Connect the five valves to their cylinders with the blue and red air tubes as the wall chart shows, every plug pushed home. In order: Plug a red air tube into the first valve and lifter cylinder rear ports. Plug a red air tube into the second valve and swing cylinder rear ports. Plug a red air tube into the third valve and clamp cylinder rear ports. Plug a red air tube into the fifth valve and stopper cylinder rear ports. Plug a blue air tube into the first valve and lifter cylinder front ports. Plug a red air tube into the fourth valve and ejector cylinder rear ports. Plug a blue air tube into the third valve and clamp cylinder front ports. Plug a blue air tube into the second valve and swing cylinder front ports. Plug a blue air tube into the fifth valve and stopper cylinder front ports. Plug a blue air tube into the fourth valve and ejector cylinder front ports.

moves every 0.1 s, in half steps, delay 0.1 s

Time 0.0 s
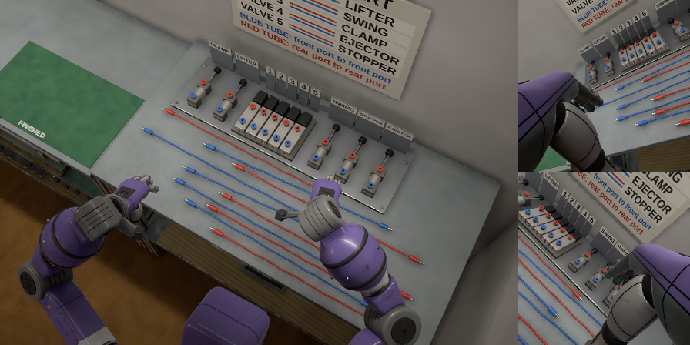C564 R528798374500600500527500596096t515488623i521606624m504606625r487607622e564794306 L426793372500600500473500404096t515512623i521394624m504394625r487393622e371800335

hold
R500494500e503490494 L500494500
R499478498e503466489 L499478498e501480497
R501460497e503446485 L499462498e500464496
R499450498e500438484 L499452498502500499500e500454496
R500458500e500444487 L500458500e501458497
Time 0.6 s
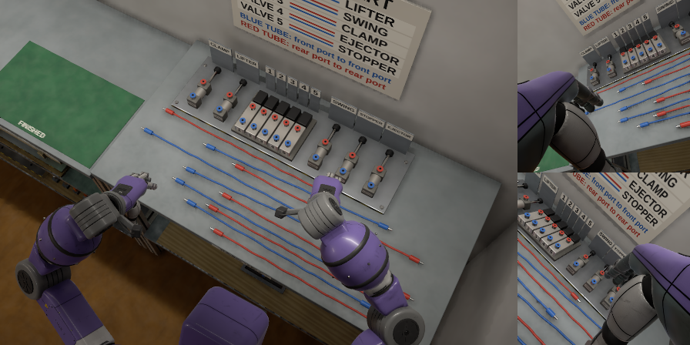C564 R528792374500600500527500596096t515488623i521606624m504606625r487607622e564788304 L426788372500600500473500404096t515512623i521394624m504394625r487393622e371796335

R501474502e501462490 L501472502500500500500e503470496
R502490504e502480492 L502490504498500501500
hold
hold
hold
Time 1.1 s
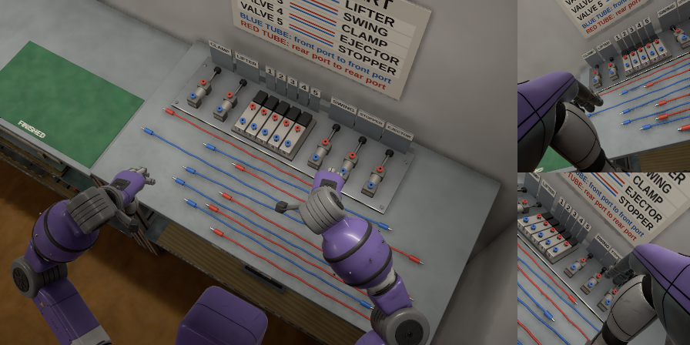C564 R529788374500600500527500596096t515488623i521606624m504606625r487607622e564779302 L426783372500600500473500404096t515512623i521394624m504394625r487393622e371790334

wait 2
Li499500500m500508500r500502501
Li497500500m500530494r500525500
Li495500500m501553474r501555484
Li495500500m502552453r502560458
Lm502532456r503540445
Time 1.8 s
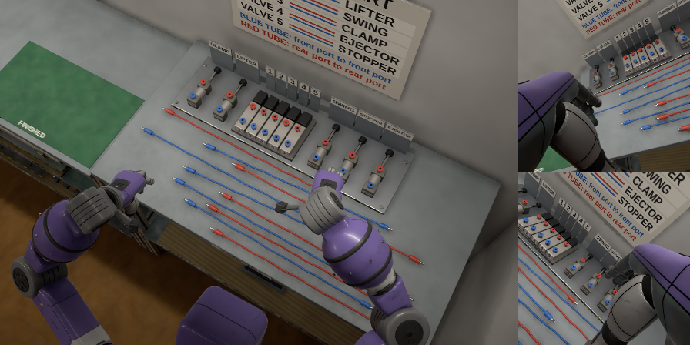C564 R529788374500600500527500596096t515488623i521606624m504606625r487607622e564779302 L426783372500600500473500404081t515512623i517395624m505437611r488434616e371790334

Lr502513463
Lr501502483
Lr500500495
hold
Rm500498500
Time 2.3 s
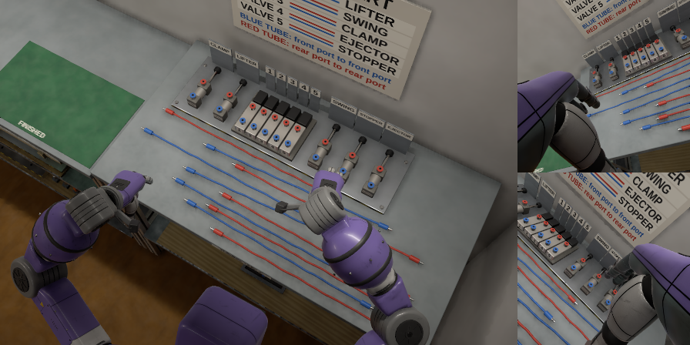C564 R529788374500600500527500596096t515488623i521606624m504606625r487607622e564779302 L426783372500600500473500404072t515512623i515395624m506457575r490460567e371790334

Ri498500500m500481499r500489501
Ri496500500m500456485r500458494
Ri495500500m502444462r502436467
Rm502457456r503448447
Ri498500500m502481467r502476456
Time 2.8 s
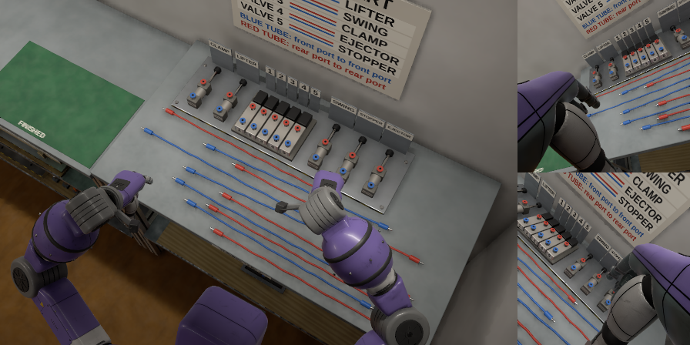C564 R529788374500600500527500596076t515488623i517605624m505554601r488552604e564779302 L426783372500600500473500404072t515512623i515395624m506457575r490460566e371790334

Rr501496478
Rm500499493r500499493
Rm500500496r500500495
hold
B501503499
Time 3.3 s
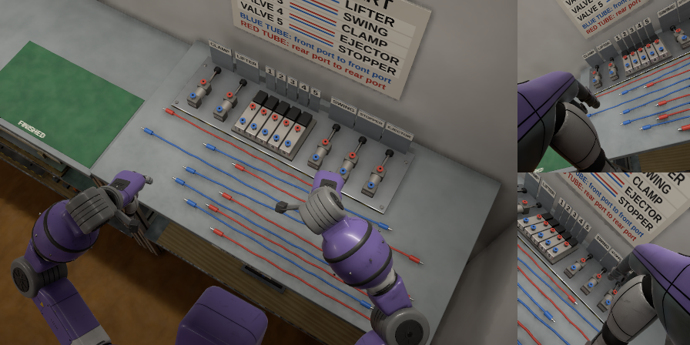C564 R529788374500600500527500596072t515488623i516605624m506544575r490540567e564779302 L426783372500600500473500404072t515512623i515395624m506457575r490460566e371790334

B503507497
B505511494
B508515492
B510519491
B511522489
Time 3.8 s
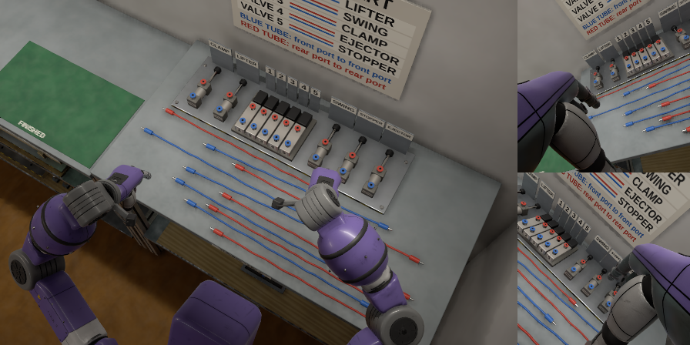C564 R527788376500600500529500596072t515488623i516605624m506544575r490540567e562779304 L424783376500600500471500404072t515512623i515395624m506457575r490460566e369790339

B512526487
B514529486
B516532485
B517534483
R499502503 B518537482
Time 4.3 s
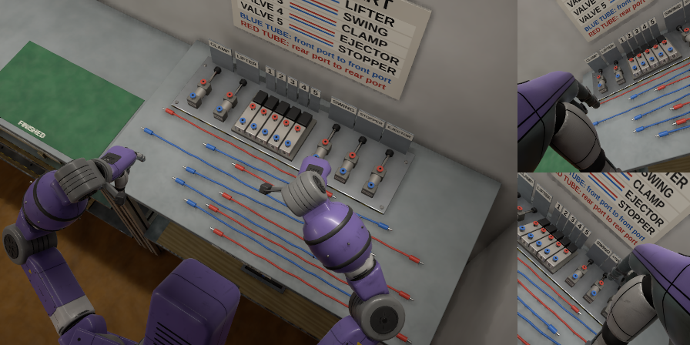C564 R521788384500600500534500594072t515488623i516605624m506544575r490540567e553779309 L419783389500600500467500406072t515512623i515395624m506457575r490460566e362790353

B519538481
B520540480
B520540480
B519539481
B519539481
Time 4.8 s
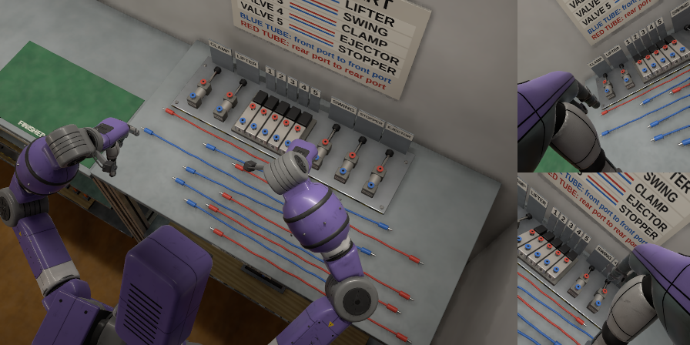C564 R514788395500600500540500592072t515488623i516605624m506544575r490540567e542779318 L412783407500600500460500408072t515512623i515395624m506457575r490460566e354790375

B519539481
R498500501 B519537482
B518536482
B517534483
B516532484
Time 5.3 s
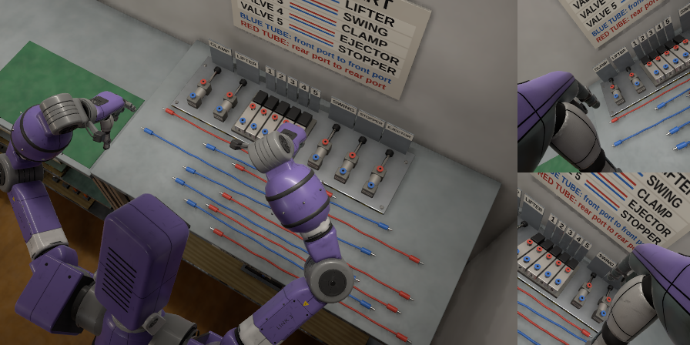C564 R508788407500600500547500588072t515488623i516605624m506544575r490540567e529779329 L407783426500600500453500411072t515512623i515395624m506457575r490460566e346790401

B514529485
B512526487
B511522489
B509519491
B507515493
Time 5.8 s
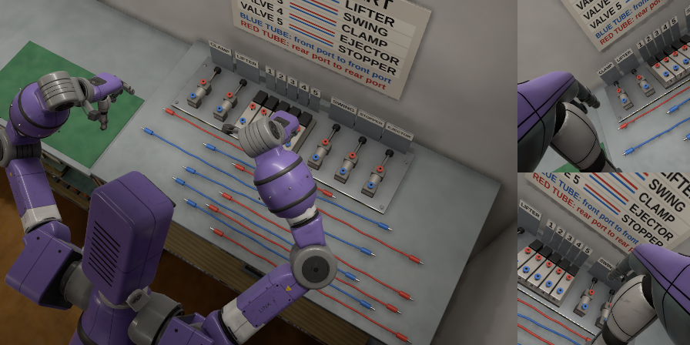C564 R505788414500600500550500586072t515488623i516605624m506544575r490540567e523779335 L405783437500600500450500414072t515512623i515395624m506457575r490460566e343790413

B505511495
B504507497
hold
hold
hold
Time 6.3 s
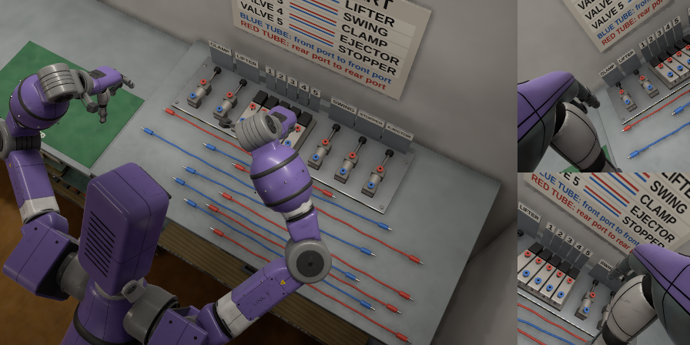C564 R504788417500600500551500586072t515488623i516605624m506544575r490540567e520779338 L404783441500600500449500414072t515512623i515395624m506457575r490460566e342790419

hold
hold
hold
hold
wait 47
R494502503501500504500
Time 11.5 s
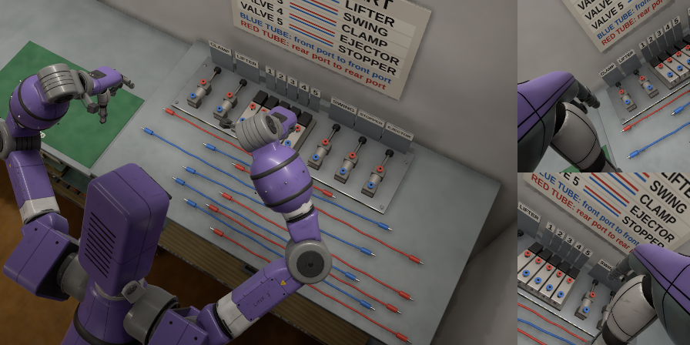C564 R504788416500600500551500586072t515488623i516605624m506544575r490540567e520779338 L404783441500600500449500414072t515512623i515395624m506457575r490460566e342790419

R487506507503500511500
R479510509504502518500e503504497
R471512514505504526500e503504497
R460512516508506534500e504506496
R450514520508506545500e504510499
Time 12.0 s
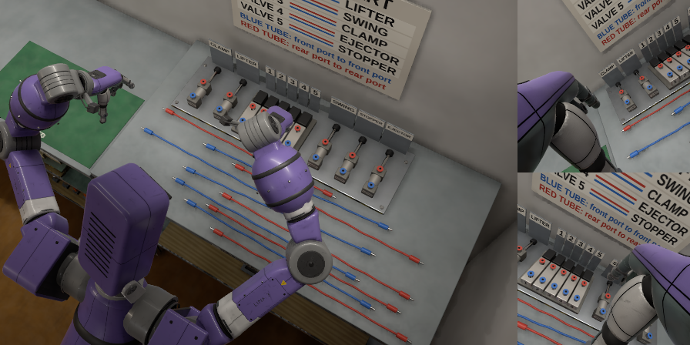C564 R497790419481598505553506585072t515488623i516605624m506544575r490540567e520780338 L404783441500600500449500414072t515512623i515395624m506457575r490460566e342790419

R442512520507510554500e506512497
R434508521506514564500e507516496
R429500521504516574500e507514496
R427490520500520583500e509518495
R429478518492526593500e509518495
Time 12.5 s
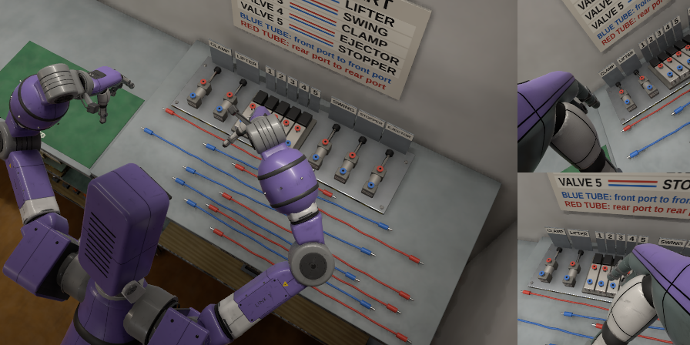C564 R478790425431571514552534578072t515488623i516605624m506544575r490540567e522784337 L404783441500600500449500414072t515512623i515395624m506457575r490460566e342790419

R433464520485530603500e509522495
R446452521478532610500e509524495
R464444526468536620500e509524492 Le500500500
R485436531459538628500e510526490
R511436537450540633500e512528489
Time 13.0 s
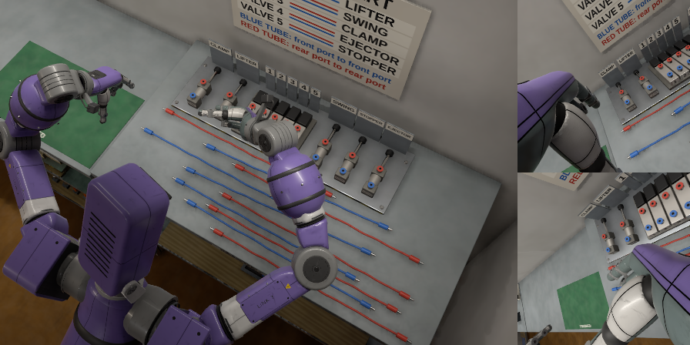C564 R465776432405498532517581556072t515488623i516605624m506544575r490540567e524788336 L404783441500600500449500414072t515512623i515395624m506457575r490460566e342790419

R536440543445538636500e510522490
R555458555442536639500e507524493
R574478565442536636500e504522496
R589506570441538635500e501520504
R606540570438542637500e501520501
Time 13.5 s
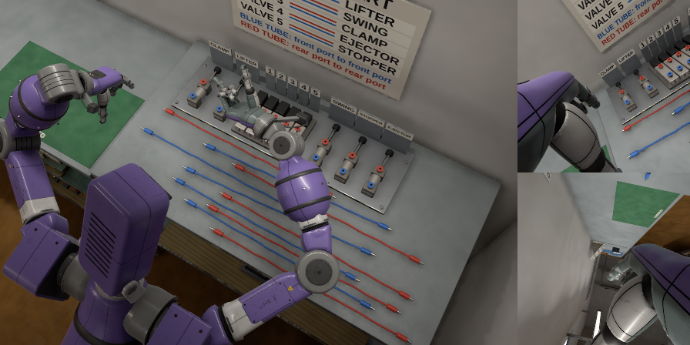C564 R480763447471441575428566524072t515488623i516605624m506544575r490540567e525793334 L404783441500600500449500414072t515512623i515395624m506457575r490460566e342790419

R613578563436544639500
R615610551436548636500
R612646533435552634500
R600666512438556629500
R587688489438562626500
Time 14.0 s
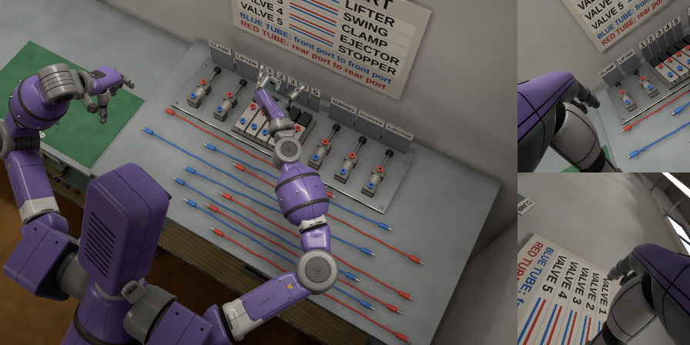C564 R512791460549509587417475549072t515488623i516606624m506544575r490540567e526798334 L404783441500600500449500414072t515512623i515395624m506457575r490460566e341790419

R564682472441564595500e495514513
R549654464445562550500
R546600459456556517500
R549566447464556509500
R551546437472554508500
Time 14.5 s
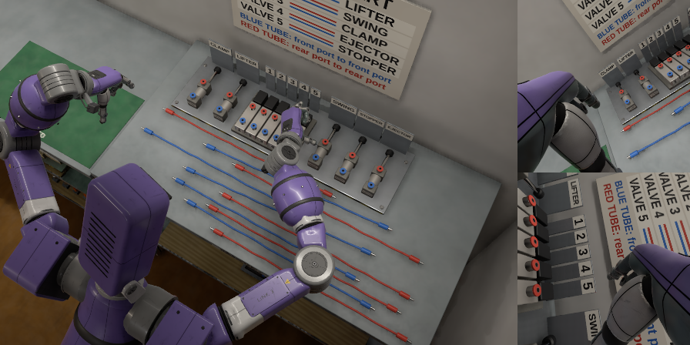C564 R528831450561570536477472593072t515488623i516606624m506544575r490540567e524801337 L404783441500600500449500414072t515512623i515395624m506457575r490460566e342790419

R545534434479552507500
R541528433480550505500
R532522436483546502500
R525518440483542500500
R520514442484538501500
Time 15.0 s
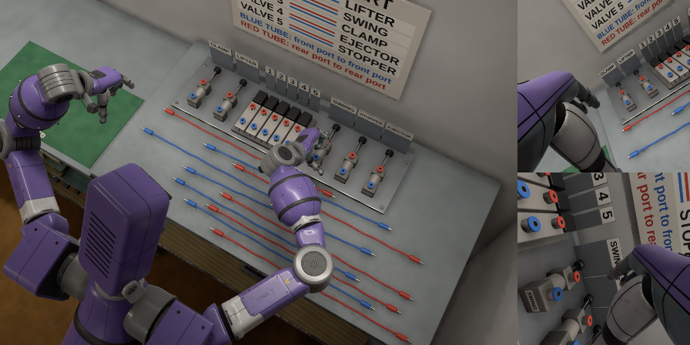C564 R538840431563577495521489597072t515488623i516606624m506544575r490540567e524802338 L404783441500600500449500414072t515512623i515395624m506457575r490460566e342790419

R515508449486532500500
R512506455490528498500
R509504461490526498500
R505504468493520498500
R503500477493514498500
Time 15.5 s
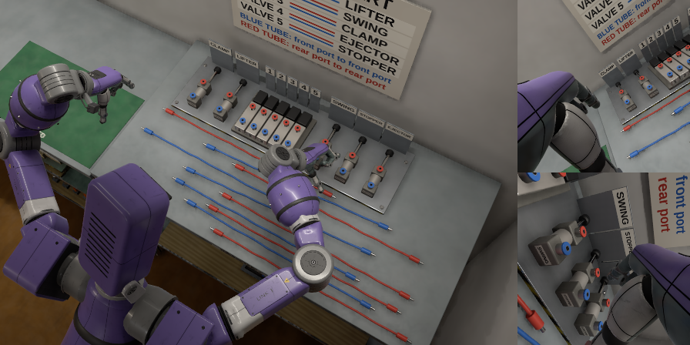C564 R542842418559575471546498589072t515488623i516606624m506544575r490540567e524802338 L404783441500600500449500414072t515512623i515395624m506457575r490460566e342790419

R502500484496510498500
R502500493
hold
hold
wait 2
R500518500t500504501i500496501 L504514510t500496501i500510502e492504497
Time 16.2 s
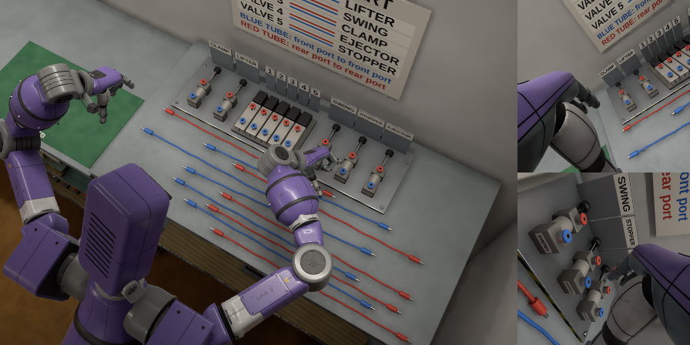C564 R542842415557574466551500586072t515488623i516606624m506544575r490540567e524802338 L404783441500600500449500414072t515512623i515395624m506457575r490460566e342790419

R500540500t500510501i499491501 L507530521t500490502i500516502e482506493
R500564500t500511501i500489501 L511548534t500489501i500516501e472510488
R500572500t500513500i500487500 L513558543t500487500i500512500e476512490
R499566499t500512500i500487500 L516570551t500490500i500511500
R500546500500500500500t500513500i500487500 L517574553t500489500i500512500
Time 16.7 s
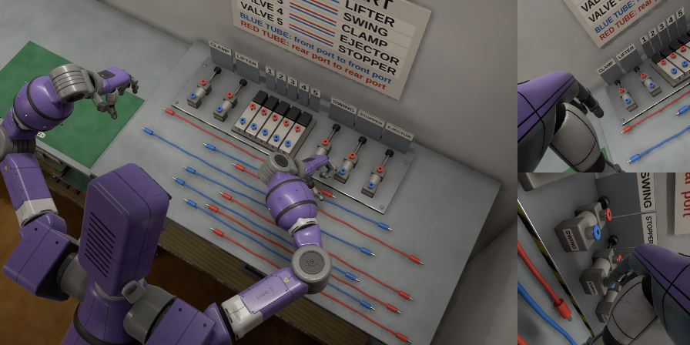C564 R542855415558574466551500586051t515502624i515591625m506544575r490540567e523807339 L407793449500600500449499414048t515498624i515414625m506457575r490460566e338792417

R500532497t500514500i502486501 L519576554504500504500t500488500i500512500
R502528496t500513500i503485501 L521576554508500511500t500489500i500512500
Rt500510500 L524574554512500519500t500490500i500512500
Rt500509500i503487501 L524576554515500524500t500491500i500506500
Rt500508500 L526574553518500527500t500490500i500505500
